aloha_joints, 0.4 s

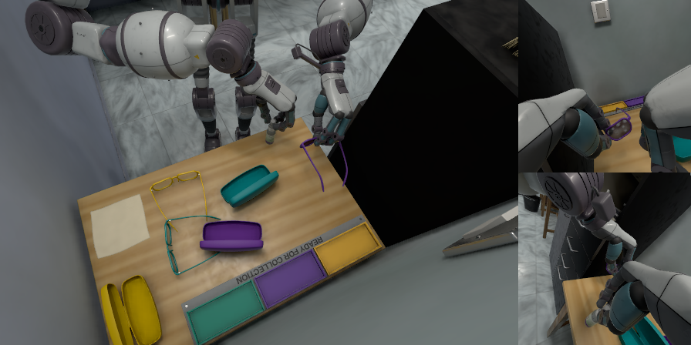R joints 39 25 -63 115 34 -67 8, 452 128 104, 1 1 -100, 46 89 1, 5, tips 21 42 152, 33 64 153, 9 71 154. L joints -8 36 -14 125 -9 -49 71, 522 248 106, 42 -24 -87, -87 -39 -31, 0, tips 21 -47 152, 33 -64 155, 9 -65 154. Torso joints 561. Base. Camera 908 -6 743, -42 10 -90, 11 99 6
[-0.132, 0.622, -0.247, 2.185, -0.160, -0.855, 1.240, 0.00, 0.021, -0.047, 0.152, 0.033, -0.064, 0.155, 0.009, -0.065, 0.154, 0.673, 0.442, -1.104, 2.015, 0.590, -1.165, 0.141, 0.04, 0.021, 0.042, 0.152, 0.033, 0.064, 0.153, 0.009, 0.071, 0.154, 0.561, 0.000, 0.000, 0.000]

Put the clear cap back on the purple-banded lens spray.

[0.162, 0.555, -0.301, 2.127, 0.067, -1.323, 0.910, 0.00, 0.024, -0.072, 0.142, 0.030, -0.050, 0.149, 0.008, -0.054, 0.148, 0.606, 0.398, -1.074, 2.064, 0.375, -1.286, 0.395, 0.00, 0.024, 0.066, 0.144, 0.031, 0.055, 0.149, 0.008, 0.058, 0.149, 0.562, 0.000, 0.000, 0.000]
